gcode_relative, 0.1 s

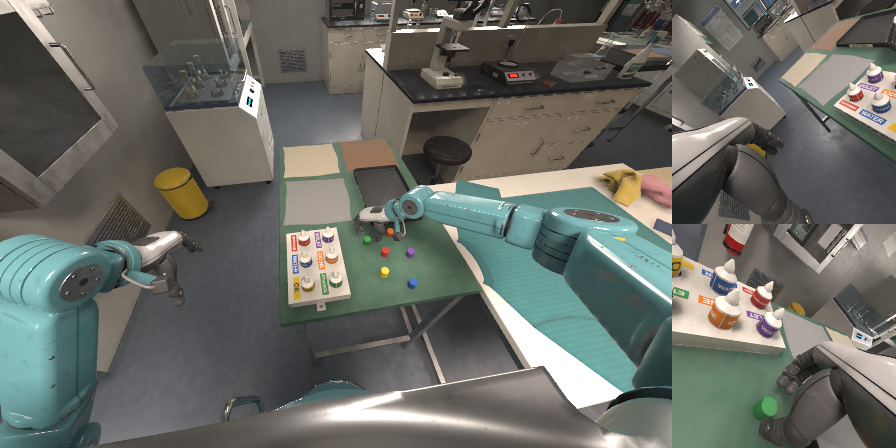R 545 -175 847, -1 0 -100, 69 73 0, 44, tips 15 17 124, 21 76 125, 4 76 125. L 379 254 1020, 0 0 -100, -100 0 0, 96, tips 15 12 123, 21 -106 124, 4 -106 125. Base. Head -8 50. Camera 123 -11 1426, 64 -9 -77, -14 -99 0

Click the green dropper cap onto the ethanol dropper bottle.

T1 G91 G1 X0.0 Y0.0 Z-2.5 A0.0 B0.0 C0.0 S44.1
